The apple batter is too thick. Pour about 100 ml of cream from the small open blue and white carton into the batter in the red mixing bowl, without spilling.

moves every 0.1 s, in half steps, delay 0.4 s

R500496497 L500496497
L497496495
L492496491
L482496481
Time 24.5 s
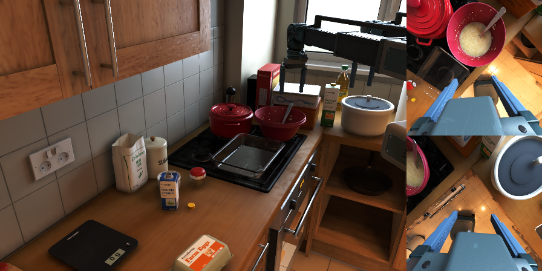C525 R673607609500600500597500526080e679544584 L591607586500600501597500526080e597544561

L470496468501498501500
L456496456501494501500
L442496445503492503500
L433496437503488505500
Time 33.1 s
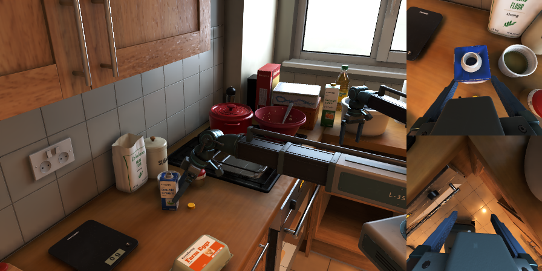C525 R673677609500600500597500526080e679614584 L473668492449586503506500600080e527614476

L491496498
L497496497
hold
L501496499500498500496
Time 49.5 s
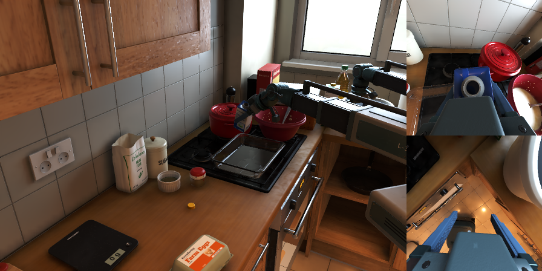C525 R673652609500600500597500526080e679588584 L538627576454561565560468573054e578588513

L564460570530500484500
L562464569527500481500
L564468570526502480500
L565476571521502476500
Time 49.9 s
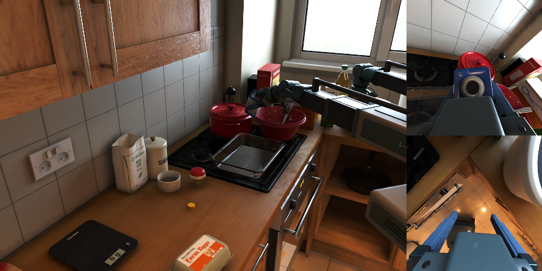C525 R673652609500600500597500526080e679588584 L551618592456546577557448564054e588588520

L565486568517500472500
L563490564514500472500
L559494560511502472500
L551496554510502474500
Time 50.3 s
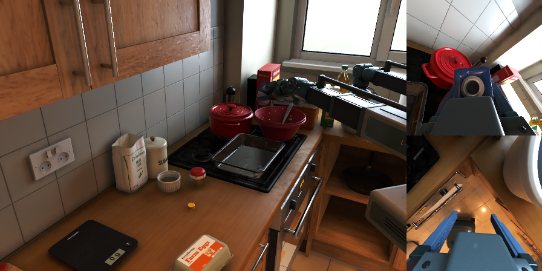C525 R673652609500600500597500526080e679588584 L565611608462536585548428551054e596588529

L547494547509502478500
L538494539506500481500
L532494531506500484500
L525494523504500487500
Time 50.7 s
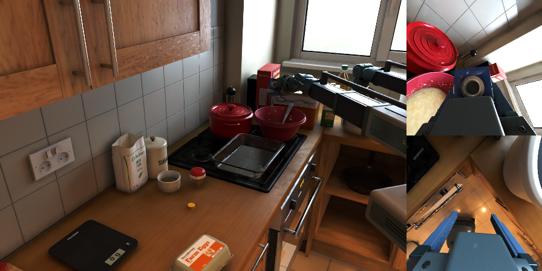C525 R673652609500600500597500526080e679588584 L578611623470534589531415543054e603588541

L519496517504500490500
L513494512
L509494505501500496500
L504494501
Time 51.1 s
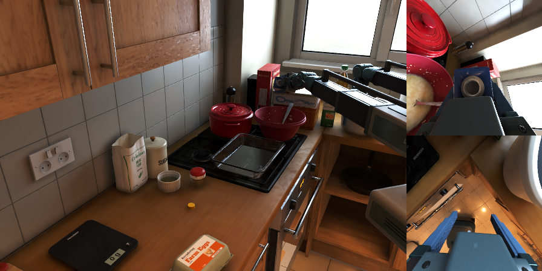C525 R673652609500600500597500526080e679588584 L586610632475534591519410539054e607588550

hold
hold
hold
hold
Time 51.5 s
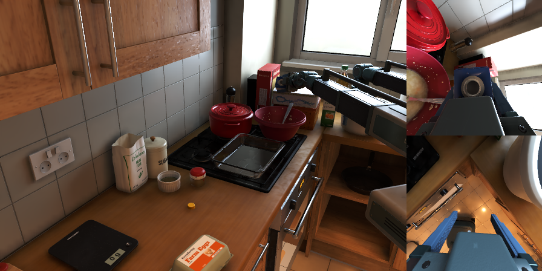C525 R673652609500600500597500526080e679588584 L589610634477534591514409538054e608588552

hold
L498494496
hold
hold
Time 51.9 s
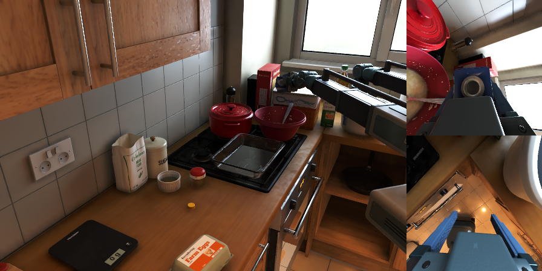C525 R673652609500600500597500526080e679588584 L589610634477534591515409538054e608588553

hold
hold
hold
hold
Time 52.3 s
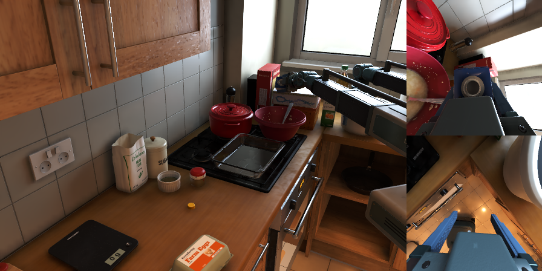C525 R673652609500600500597500526080e679588584 L588610634477534591515409538054e608588552

hold
hold
L500494497504498493500
L500494497506494484500
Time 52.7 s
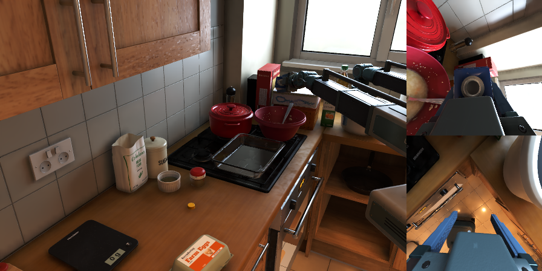C525 R673652609500600500597500526080e679588584 L588610634477534591515409538054e608588552

L501494496508490473500
L503496497510486461500
L500496497512482454500
L500494497513482453500
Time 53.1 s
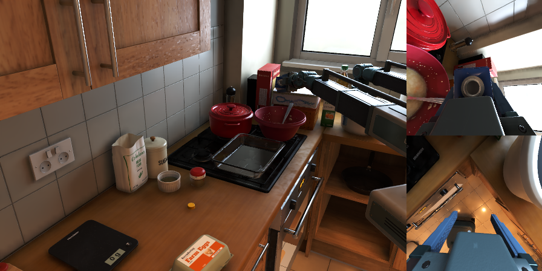C525 R673652609500600500597500526080e679588584 L588610634477534591510408537054e608588552

L501494499513484455500
L500494497510486461500
L500496497506490476500
L501496496502494489500
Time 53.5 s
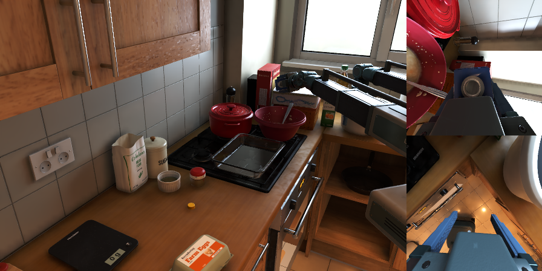C525 R673652609500600500597500526080e679588584 L588611634477534591478407530054e608588552

L503494497502498494500
L501494499502498494500
L500494497502498494500
L500494497502498494500
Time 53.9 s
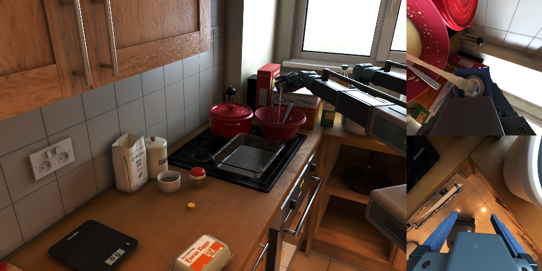C525 R673652609500600500597500526080e679588584 L588611634477534591454414521054e608588552

L500494497502498494500
L501496499502498494500
L503496497502498494500
L501496496502498494500
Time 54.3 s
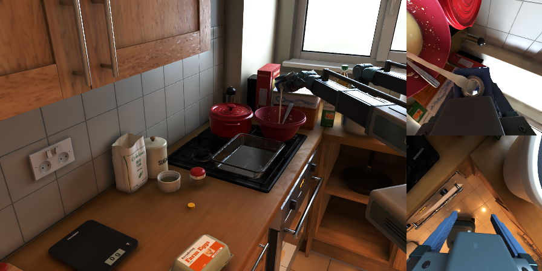C525 R673652609500600500597500526080e679588584 L588610634477534591450416519054e608588552

L500494497502496494500
L500494497502496494500
L501496499502498494500
L501496499501498493500
